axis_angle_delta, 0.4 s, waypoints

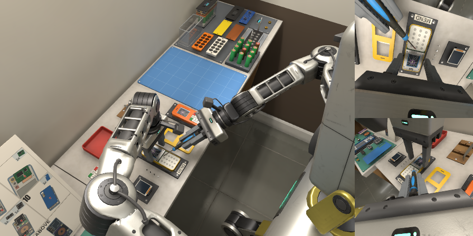R 414 -55 67, 41 74 -54, 87 -49 -1, 16. L 474 14 38, -10 -2 -99, -19 98 0, 56. Base. Camera 160 307 759, 38 -48 -79, -76 -65 3

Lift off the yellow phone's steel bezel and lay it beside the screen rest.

right position: 0.3 0.1 -0.4; rotation: 0.05 0.82 -0.57 0.1; gripper: 0.0
left position: 0.0 0.0 0.0
base: 0.0 0.0 0.0
